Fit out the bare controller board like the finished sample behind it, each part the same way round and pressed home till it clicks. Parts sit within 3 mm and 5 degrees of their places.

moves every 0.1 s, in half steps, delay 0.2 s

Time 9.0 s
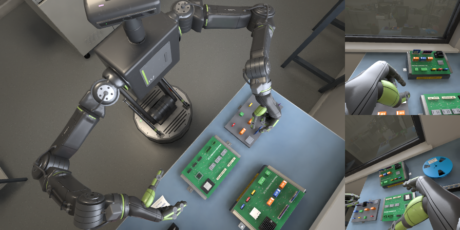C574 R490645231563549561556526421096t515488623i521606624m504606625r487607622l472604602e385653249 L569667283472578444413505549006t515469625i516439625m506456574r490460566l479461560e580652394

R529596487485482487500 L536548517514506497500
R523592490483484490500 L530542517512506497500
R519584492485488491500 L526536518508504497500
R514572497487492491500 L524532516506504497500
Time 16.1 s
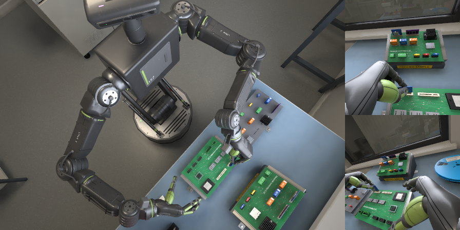C574 R500684226556553564575500434096t515488623i521606624m504606625r487607622l472604602e391673250 L549689253481587455407498536000t515458624i516448625m506455562r490457556l478458551e567656354

L500506504
L500506504
L498510504
hold
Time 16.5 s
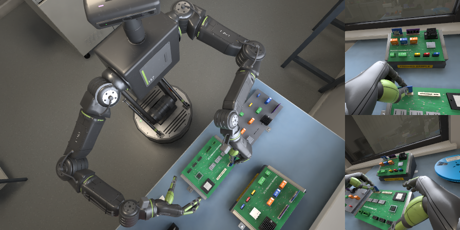C574 R500684226556553564575500434096t515488623i521606624m504606625r487607622l472604602e391673250 L550690253481587455407498535000t516458624i516448625m506455562r490457556l478458551e567656354

hold
hold
L500504502
L500498502
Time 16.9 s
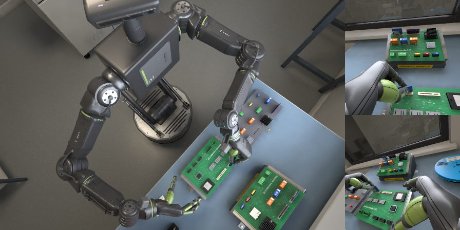C574 R500684226556553564575500434096t515488623i521606624m504606625r487607622l472604602e391673250 L549690253481587455407498535000t516458624i516448625m506455562r490457556l478458551e567656354

L500492502
L500488502
L498488502
L498492504
